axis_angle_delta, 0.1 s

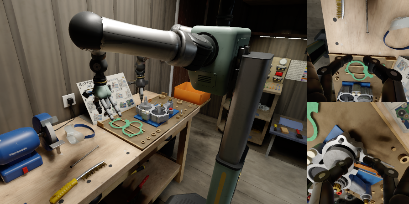R 582 -76 138, -8 2 -100, 75 -65 -8, 19, tips 0 -19 144, 23 103 129, 0 18 146, -23 103 129. L 452 367 231, 0 0 -100, 100 -1 0, 21, tips 0 20 145, 23 -101 131, 0 -18 146, -23 -102 129. Base. Camera -198 833 632, 54 -74 -40, -80 -60 4

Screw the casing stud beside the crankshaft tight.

right position: 0.0 0.0 0.0; gripper: 0.6; thumb: 0.0 0.6 0.0; index: 0.0 0.0 0.0; middle: 0.0 -0.8 -0.3; ring: 0.0 0.0 0.0
left position: 0.0 0.0 0.0; gripper: 2.1; thumb: 0.0 0.0 0.0; index: 0.0 -0.2 -0.2; middle: 0.0 0.0 0.0; ring: 0.0 0.0 0.0
base: 0.0 0.0 0.0
